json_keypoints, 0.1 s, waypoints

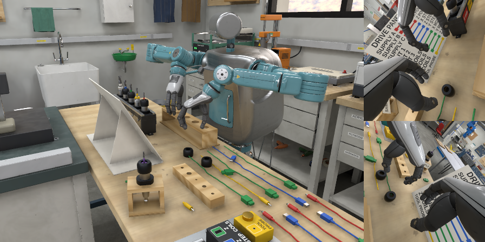R 467 129 167, -1 0 -100, 80 60 -1, 48, tips 15 15 125, 24 78 126, 7 78 126. L 454 247 133, 1 0 -100, -83 55 -1, 48, tips 15 -16 124, 24 -78 125, 7 -78 125. Base. Camera 1003 1122 521, -47 -82 -34, -87 50 0
{"right": {"points": [468.1, 129.7, 286.5, 440.2, 108.8, 166.8, 494.7, 149.9, 166.3], "thumb": [15.4, 15.0, 124.7], "index": [23.7, 78.2, 125.6], "middle": [6.8, 78.3, 125.7]}, "left": {"points": [453.5, 247.6, 253.3, 426.3, 265.9, 133.0, 482.6, 228.5, 133.6], "thumb": [15.0, -15.6, 124.1], "index": [23.9, -78.4, 125.4], "middle": [6.6, -78.0, 125.5]}, "base": [0.0, 0.0, 0.000]}

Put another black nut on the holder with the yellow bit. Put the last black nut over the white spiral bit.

{"right": {"points": [462.7, 213.6, 222.6, 435.4, 194.0, 102.5, 490.3, 234.0, 102.8], "thumb": [15.5, 15.5, 124.6], "index": [23.6, 78.0, 125.8], "middle": [6.8, 77.5, 125.8]}, "left": {"points": [446.3, 317.1, 211.6, 418.7, 335.8, 91.4, 475.3, 298.6, 91.7], "thumb": [15.1, -15.5, 124.1], "index": [23.8, -78.2, 125.4], "middle": [6.5, -78.0, 125.3]}, "base": [0.1, -0.6, 0.000]}
